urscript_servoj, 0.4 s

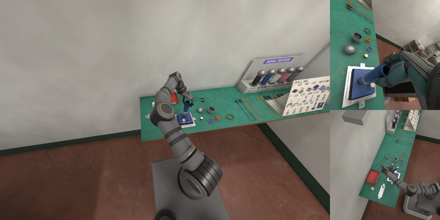R joints -32 72 -72 67 29 90 103, 513 -113 967, 0 -1 -100, -65 -76 1, 35, tips 13 14 105, 20 62 105, 5 62 106. Torso joints 591. Base. Camera 15 145 1557, 62 -12 -78, -18 -98 0
servoj([-0.5585, 1.2504, -1.2612, 1.1679, 0.5129, 1.5650, 1.8059])
rq_move(144)
set_thumb([0.013, 0.014, 0.105])
set_index([0.020, 0.062, 0.105])
set_middle([0.005, 0.062, 0.106])
set_torso([0.591])
set_base([0.000, 0.000, 0.0000])

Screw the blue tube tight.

servoj([-0.6073, 1.2280, -1.2630, 1.2434, 0.4907, 1.4775, 1.7224])
rq_move(137)
set_thumb([0.013, 0.013, 0.105])
set_index([0.020, 0.063, 0.105])
set_middle([0.005, 0.063, 0.106])
